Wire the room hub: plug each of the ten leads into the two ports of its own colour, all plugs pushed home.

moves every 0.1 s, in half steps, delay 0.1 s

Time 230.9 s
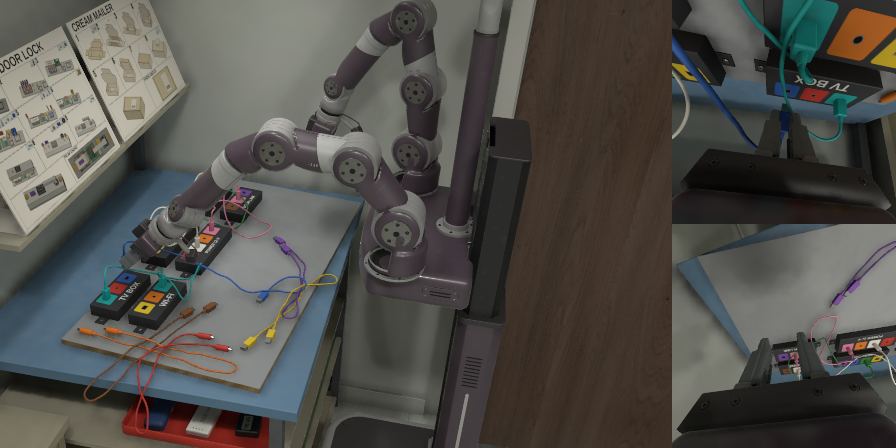C531 R496720702477597506472500404036e550611677 L389745612434572520470500405015e477656590

hold
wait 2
L506496502503498505490
L515498504505496512500
L516506503
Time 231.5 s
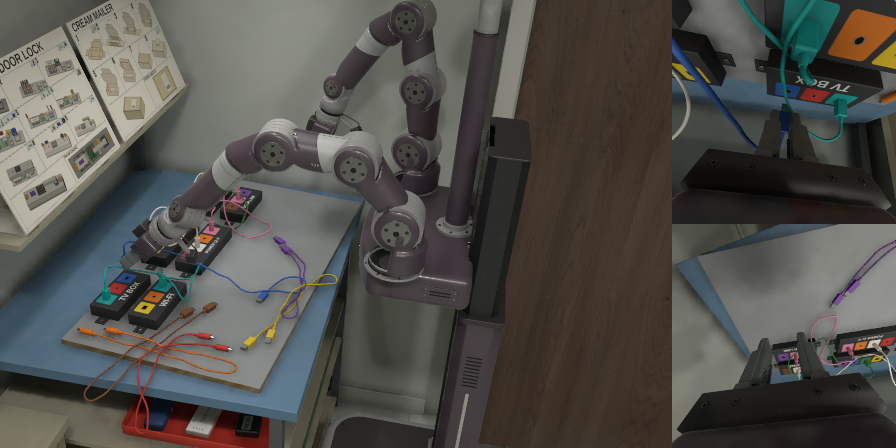C531 R496720702477597506472500404036e550611677 L389745612433571521471500404015e479657590

L510516501
L503524500
L501524498
L501514498
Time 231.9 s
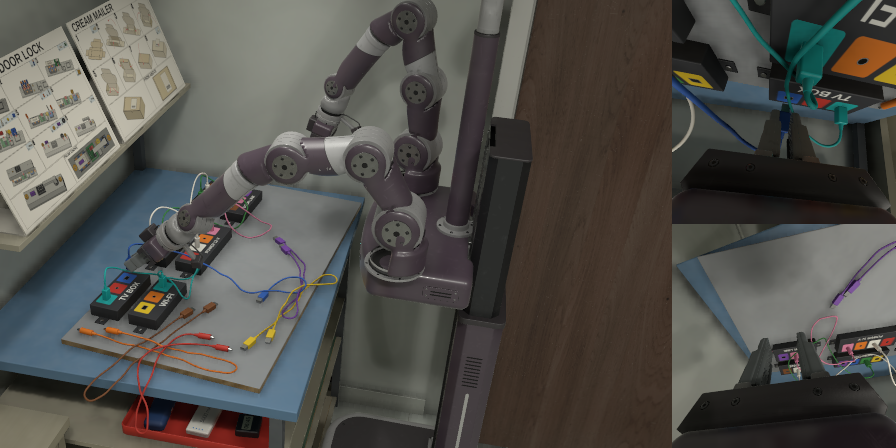C531 R496720702477597506472500404036e549611677 L391748613430568521472500404014e483664590

L500504500502498501500
L493500499
L483500499500500500500
L479500497
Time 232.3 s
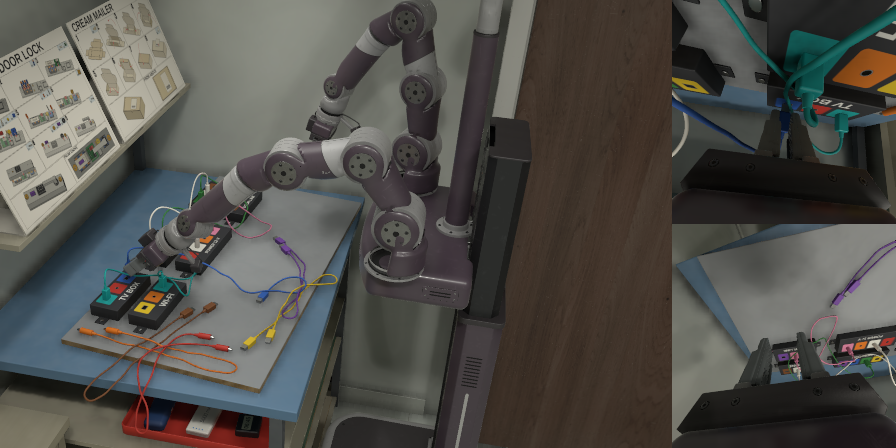C531 R496720702477597506472500404036e550611676 L390750613429568521473501404014e483666590

L479498497
L488496498
hold
L516498500
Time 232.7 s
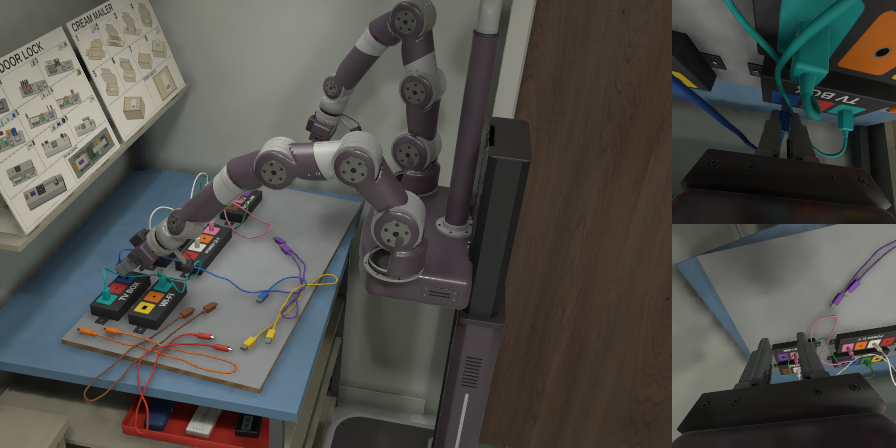C531 R495720702477597506472500404036e550611677 L385750613430568521472501404014e478666590

L526498501
L518500500
Re500500503 L508506499e508512499
L501506498e503512500
